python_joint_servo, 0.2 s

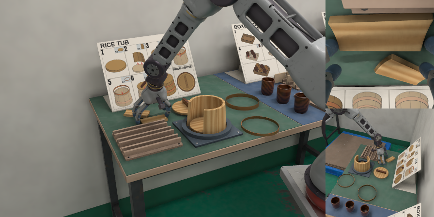R joints 47 45 94 -24 22 -47, 751 -530 22, 14 -36 -92, 93 36 0, 104, tips 18 -58 147, 18 63 147, -18 62 147, -18 -62 147. Torso joints 360. Camera 723 543 562, -1 -90 -44, -100 4 -5
arm.servo_j([0.812, 0.790, 1.635, -0.414, 0.378, -0.818])
arm.gripper.move(0.104)
arm.move_thumb(0.018, -0.058, 0.147)
arm.move_index(0.018, 0.063, 0.147)
arm.move_middle(-0.018, 0.062, 0.147)
arm.move_ring(-0.018, -0.062, 0.147)
torso.move(0.360)

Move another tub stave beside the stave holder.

arm.servo_j([0.811, 0.792, 1.634, -0.419, 0.378, -0.814])
arm.gripper.move(0.082)
arm.move_thumb(0.018, -0.043, 0.147)
arm.move_index(0.018, 0.053, 0.149)
arm.move_middle(-0.018, 0.061, 0.147)
arm.move_ring(-0.018, -0.061, 0.147)
